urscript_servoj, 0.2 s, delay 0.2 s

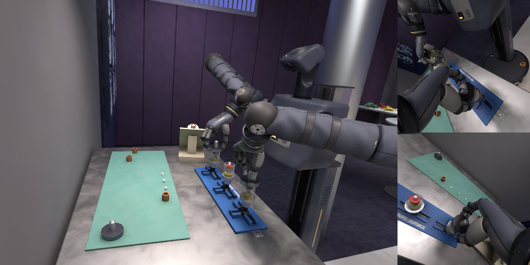R joints 131 21 -109 130 82 -75 112, 405 -27 988, 0 1 -100, 100 -5 0, 45, tips 15 16 124, 23 76 125, 6 75 125, -10 43 56, -22 42 51. L joints 111 64 -102 104 136 -85 -76, 416 242 989, 1 0 -100, 43 90 0, 45, tips 15 -14 124, 23 -74 125, 6 -74 125, -10 -43 56, -22 -42 51. Torso joints 600. Base. Camera 777 749 1281, -35 -90 -27, -94 34 8
servoj([2.2897, 0.3624, -1.9051, 2.2673, 1.4343, -1.3131, 1.9597]) # right
rq_move(136) # right
set_thumb([0.015, 0.016, 0.124]) # right
set_index([0.023, 0.076, 0.125]) # right
set_middle([0.006, 0.075, 0.125]) # right
set_ring([-0.010, 0.043, 0.056]) # right
set_little([-0.022, 0.042, 0.051]) # right
servoj([1.9341, 1.1179, -1.7719, 1.8203, 2.3778, -1.4807, -1.3231]) # left
rq_move(137) # left
set_thumb([0.015, -0.014, 0.124]) # left
set_index([0.023, -0.074, 0.125]) # left
set_middle([0.006, -0.074, 0.125]) # left
set_ring([-0.010, -0.043, 0.056]) # left
set_little([-0.022, -0.042, 0.051]) # left
set_torso([0.600])
set_base([0.000, 0.000, 0.0000])

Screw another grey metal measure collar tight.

servoj([2.3083, 0.0884, -1.9352, 1.9974, 1.8314, -1.6200, 2.5749]) # right
rq_move(174) # right
set_thumb([0.017, 0.032, 0.122]) # right
set_index([0.023, 0.068, 0.123]) # right
set_middle([0.006, 0.067, 0.123]) # right
set_ring([-0.010, 0.044, 0.056]) # right
set_little([-0.021, 0.042, 0.052]) # right
servoj([1.8990, 0.8627, -1.7726, 1.6760, 2.3703, -1.8881, -1.9699]) # left
rq_move(175) # left
set_thumb([0.014, -0.030, 0.122]) # left
set_index([0.022, -0.065, 0.123]) # left
set_middle([0.006, -0.066, 0.123]) # left
set_ring([-0.011, -0.043, 0.055]) # left
set_little([-0.021, -0.041, 0.052]) # left
set_base([0.000, 0.000, -0.0001])
